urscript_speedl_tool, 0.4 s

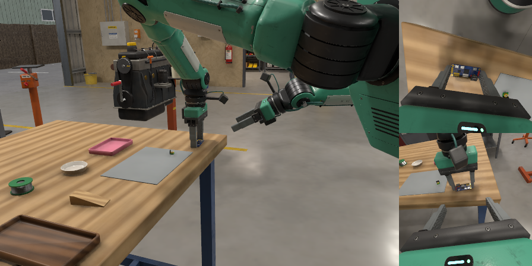R 117 277 1005, -85 49 22, 25 -1 97, 90. L -17 342 1030, 0 100 -1, -29 -1 -96, 64. Camera 354, -1 29 96, 100 2 0

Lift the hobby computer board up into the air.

speedl(in_tool([-0.001, -0.001, 0.002, -0.01, 0.03, 0.02]), a=5) # right
rq_move(46) # right
speedl(in_tool([0.000, -0.001, 0.000, 0.00, 0.00, 0.00]), a=5) # left
rq_move(130) # left
